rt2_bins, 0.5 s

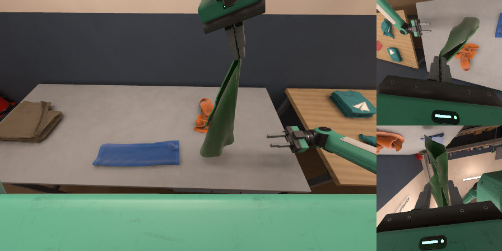R 442 -379 980, 0 99 -13, -100 0 1, 36. L 461 -122 1367, 0 -42 -91, 26 88 -40, 3. Base. Head 0 54. Camera 127 -3 1538, 58 0 -81, 0 -100 0

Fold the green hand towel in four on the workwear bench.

0 128 128 128 128 128 128 172 128 128 128 128 128 128 255 128 128 128 128 128
